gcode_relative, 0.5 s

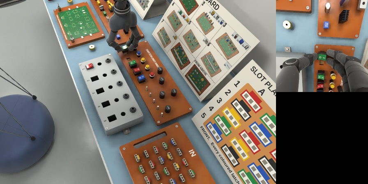R 725 -405 53, 0 0 -100, 99 -13 0, 27, tips 0 -25 177, 15 24 178, -15 25 178. Base. Camera 393 -1055 779, 30 48 -83, 85 -52 1

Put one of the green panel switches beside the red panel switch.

G91 G1 X-57.3 Y-27.3 Z52.7 A0.0 B0.0 C0.0 S12.4
